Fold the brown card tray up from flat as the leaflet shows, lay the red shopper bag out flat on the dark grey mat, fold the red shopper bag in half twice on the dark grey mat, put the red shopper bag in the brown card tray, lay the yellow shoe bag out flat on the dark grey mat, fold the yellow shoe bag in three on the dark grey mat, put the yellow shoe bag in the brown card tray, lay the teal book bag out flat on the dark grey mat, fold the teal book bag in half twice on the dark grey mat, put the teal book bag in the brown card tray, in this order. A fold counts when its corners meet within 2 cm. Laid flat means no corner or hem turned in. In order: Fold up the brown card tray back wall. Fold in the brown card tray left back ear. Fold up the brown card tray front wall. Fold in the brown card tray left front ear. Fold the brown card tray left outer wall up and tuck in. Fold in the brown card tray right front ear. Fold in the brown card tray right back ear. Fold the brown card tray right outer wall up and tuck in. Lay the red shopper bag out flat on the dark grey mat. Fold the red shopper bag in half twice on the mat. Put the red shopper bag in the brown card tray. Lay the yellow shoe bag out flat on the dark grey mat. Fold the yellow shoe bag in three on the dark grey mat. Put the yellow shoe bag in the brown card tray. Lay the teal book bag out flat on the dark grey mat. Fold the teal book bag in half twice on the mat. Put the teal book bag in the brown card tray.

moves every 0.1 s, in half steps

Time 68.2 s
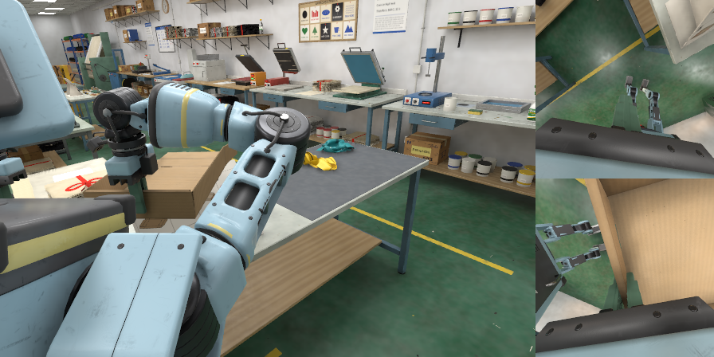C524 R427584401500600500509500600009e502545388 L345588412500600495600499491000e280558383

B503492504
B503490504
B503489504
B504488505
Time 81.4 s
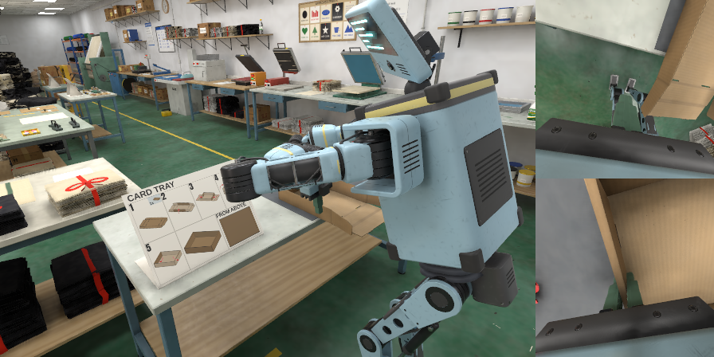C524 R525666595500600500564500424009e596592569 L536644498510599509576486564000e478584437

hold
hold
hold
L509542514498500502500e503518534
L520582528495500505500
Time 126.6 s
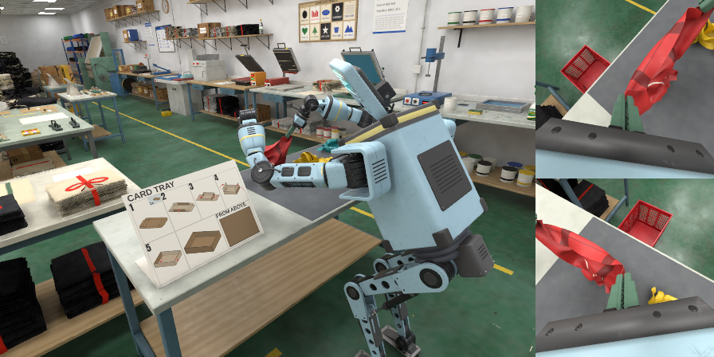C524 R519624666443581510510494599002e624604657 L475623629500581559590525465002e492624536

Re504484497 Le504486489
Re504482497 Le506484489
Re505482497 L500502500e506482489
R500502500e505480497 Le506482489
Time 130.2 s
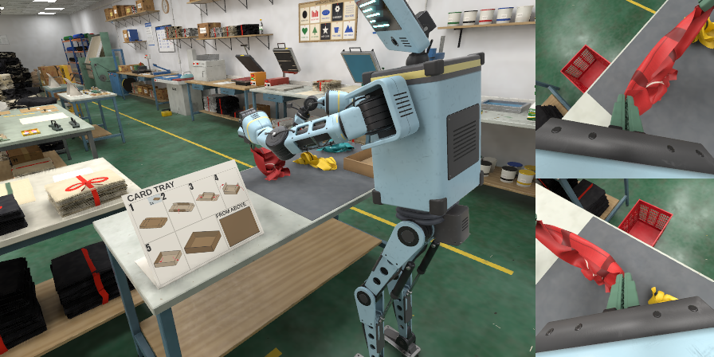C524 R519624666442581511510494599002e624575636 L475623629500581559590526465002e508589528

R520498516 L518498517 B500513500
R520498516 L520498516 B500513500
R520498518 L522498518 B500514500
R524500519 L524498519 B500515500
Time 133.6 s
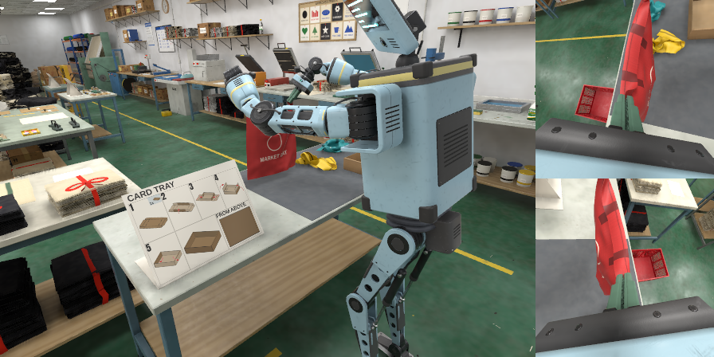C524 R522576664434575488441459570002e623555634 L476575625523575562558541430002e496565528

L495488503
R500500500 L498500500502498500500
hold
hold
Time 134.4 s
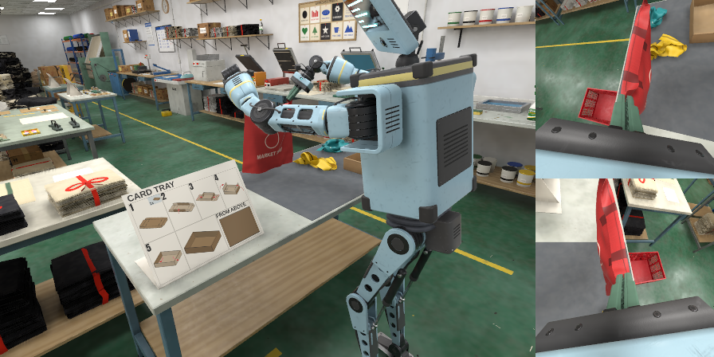C524 R522575664433573488442458569002e624555634 L475573625523573564559542431002e496565528

R505500503 L495500495
R509500506 L492500493
R510500508 L491500494
R508500509 L492500493
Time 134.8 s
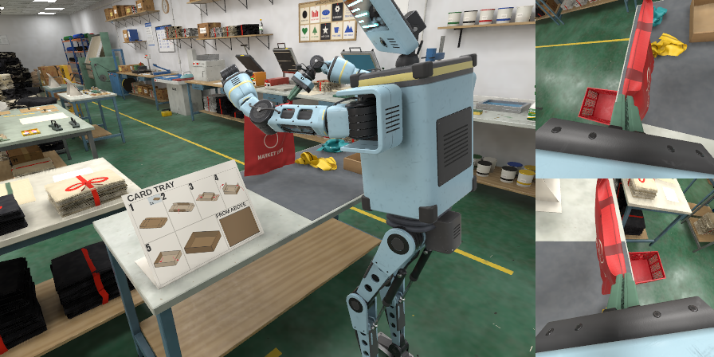C524 R523575666433573488442458570002e625555635 L473573624523573564559542431002e496565527

R508500509 L492500491
R510500508 L490500492
R510500508 L490500492
R509500506 L491500494
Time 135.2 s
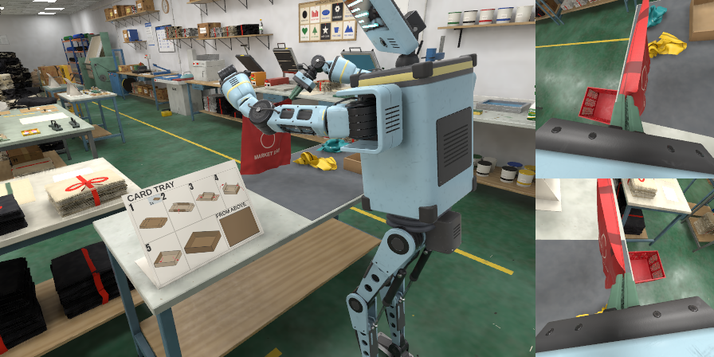C524 R525575667433573488442458569002e626555635 L472573622523573564559542431002e495565526

R500500500 L500500500
hold
hold
hold
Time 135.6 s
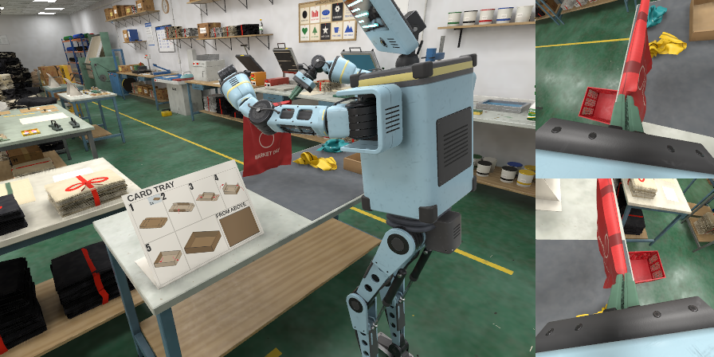C524 R525575667433573488442458570002e626555635 L472573622523573564559542431002e495565526

hold
hold
hold
hold
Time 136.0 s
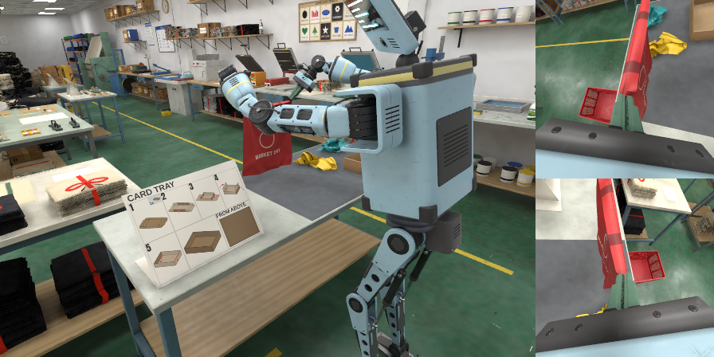C524 R525575667433573488442458570002e626555635 L472573622523573564559542431002e495565526

hold
hold
hold
hold
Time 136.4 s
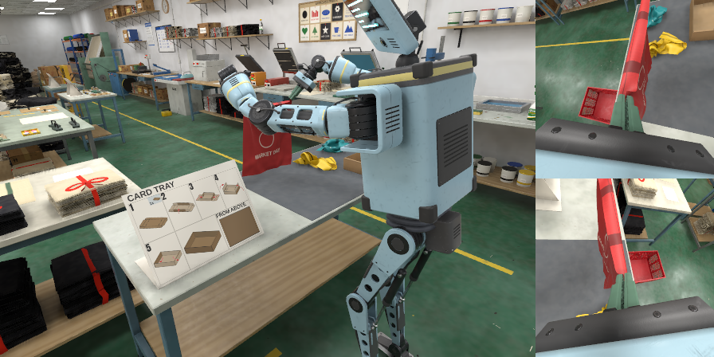C524 R525575667433573488442458570002e626555635 L472573622523573564559542431002e495565526

hold
hold
hold
hold
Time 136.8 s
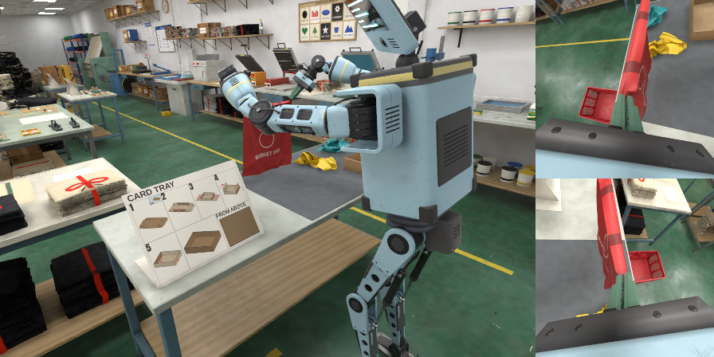C524 R525575667433573488442458570002e626555635 L472573622523573564559542431002e495565526

hold
hold
hold
R518534478498498498500 L520534479498502498500
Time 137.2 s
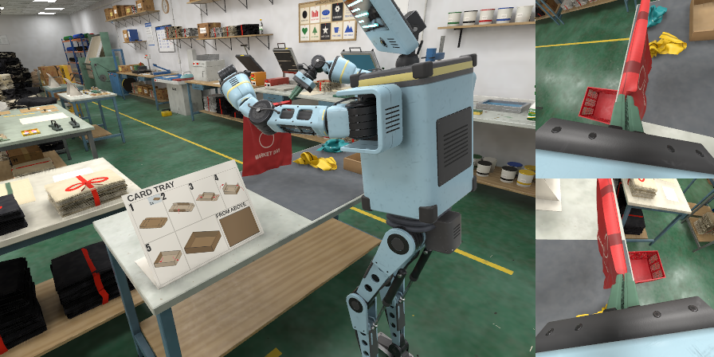C524 R525575667433573488442458570002e626555635 L472573622523573564559542431002e495565526

R535568454493496495500 L540568457495504495500
R544584446491496494500 L546584447492504491500
R544576446491496496500 L547576449492504491500
R544578446491496494500 L549578449492506491500
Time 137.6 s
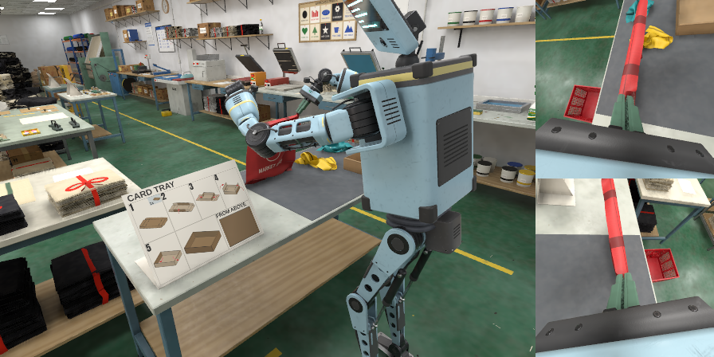C524 R534593655436575482438465570002e639566640 L482592611529575559559535427002e491582515

R544580444492494493500 L550582447492506493500
R544576444497494495500 L548578447493506497500
R547576443501494494500 L548576445494506501500
R548574445505494495500 L550572445497506505500
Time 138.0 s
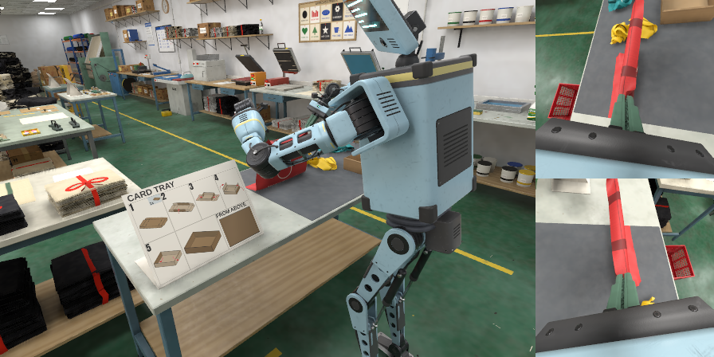C524 R544610643441578479434468568002e651575641 L492609599531578555556532423002e492595502

R548572445509494496500 L549572443498506509500
R547572443509494496500 L549572443496506511500
R547572443509494494500 L549572443496506511500
R549572443511494494500 L549572443496506511500
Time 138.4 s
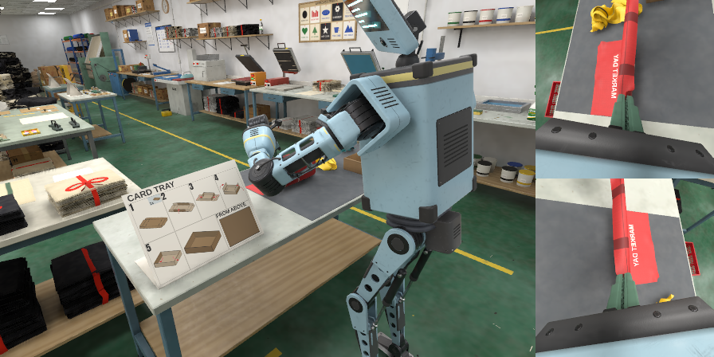C524 R555626630444581482430466563002e662581640 L503625587526581552550535421002e494604487

R549570443512494491500 L549570441494506511500
R549570443514494487500 L551568440491508514500
R551570440513492485500e511512496 L551570440487508515500
R551568440515492483500 L551570440483508518500
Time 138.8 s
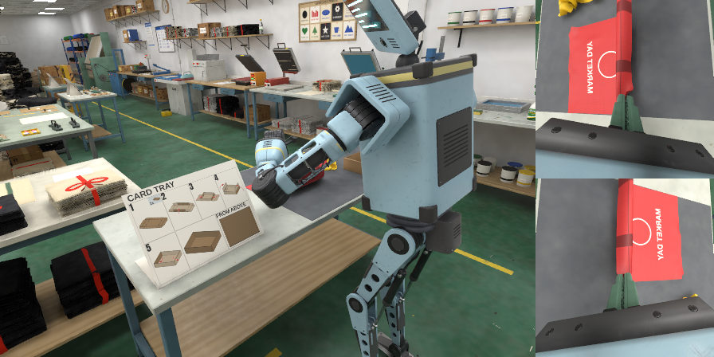C524 R566641617453588488424466555002e667585639 L514640574519588544542533416002e496609475

R551568440516492480500 L552568438481510518500
R551568438514492479500 L552566438481510518500
R552566438514490477500 L552566438479510517500
R546558447511490475500 L546558446479510515500
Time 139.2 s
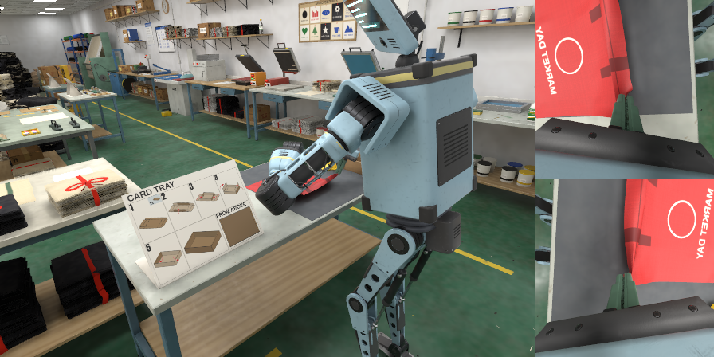C524 R577656604469595496415474546002e665591637 L525655560510595530531526408002e499612470

R538548455509490474500 L540548455478510513500
R536544458506488472500 L536544458474512512500
R535542460506488472500 L535542460471512510500
R537542460506488470500 L535540460471512510500
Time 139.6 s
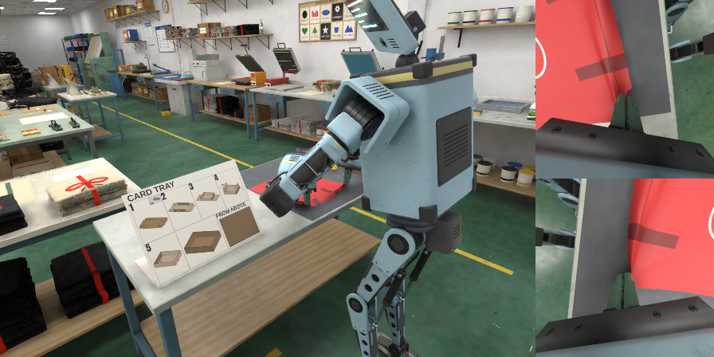C524 R585665594489599499408490537002e657596635 L533664551503599510522509403002e502616473

R533538462504490471507 L533538461473510508506
R520522477502494481500 L519522476483506506500
R509510492 L507508492
hold
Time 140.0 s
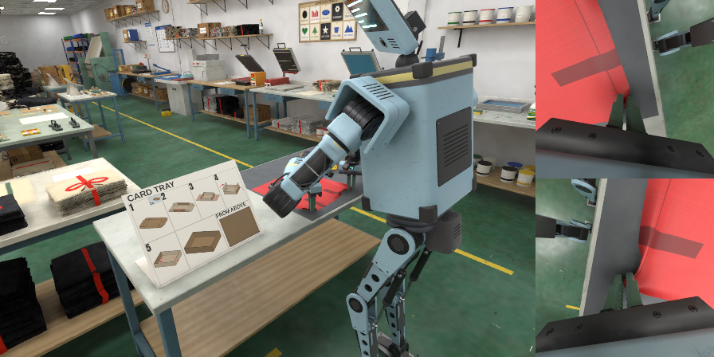C524 R588669590500600501406500534008e651599633 L536668547499600500518500402007e504618476

R500500500500500500506 L500500500500500500507
hold
R502500500 L499500496
R516500497 L501500484
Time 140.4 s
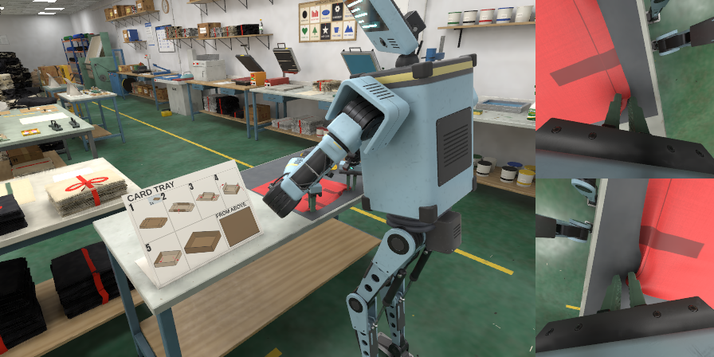C524 R589669590500600501406500534014e651599633 L536668546499600500518500402014e504618476

R529500494 L502500471
R533504493 L504504469
R527504494500500500516 L502504471500500500516
R516478497e510484508 L501478484
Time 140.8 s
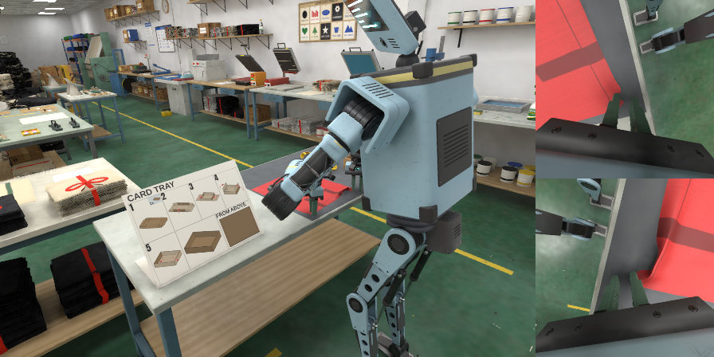C524 R595670589500600500406500534019e656599633 L537669540499600500518500402018e504617470

R504448499500500500525 L499448494500500498526
R500432500 L498432500
R500436500 L500438500
R500462500 L500462500
